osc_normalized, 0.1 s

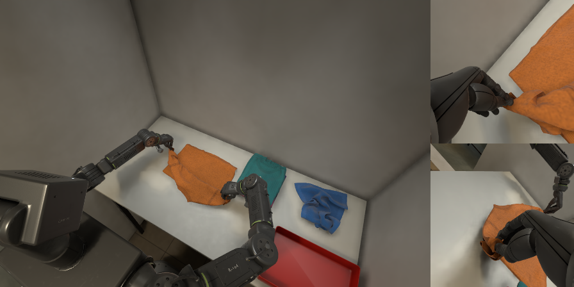R 529 -144 80, -2 7 -100, -20 98 7, 0, tips 13 38 102, 19 48 105, 3 49 106, -11 43 102, -23 45 92. L 641 269 74, 3 -1 -100, -98 17 -3, 0, tips 11 -44 103, 20 -36 103, 3 -47 108, -10 -38 102, -23 -40 92. Base. Camera 101 -329 1069, 54 31 -78, 49 -87 -1

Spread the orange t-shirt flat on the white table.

[-0.002, 0.001, -0.015, 0.000, 0.000, 0.000, 1.00, 0.000, 0.000, 0.000, 0.000, 0.000, 0.000, 0.000, 0.000, 0.000, 0.000, 0.000, 0.000, 0.000, 0.000, 0.000, -0.018, 0.005, -0.013, 0.000, 0.000, 0.000, 1.00, 0.000, 0.000, 0.000, 0.000, 0.000, 0.000, 0.000, 0.000, 0.000, 0.000, 0.000, 0.000, 0.000, 0.000, 0.000, 0.000, 0.000, 0.000]
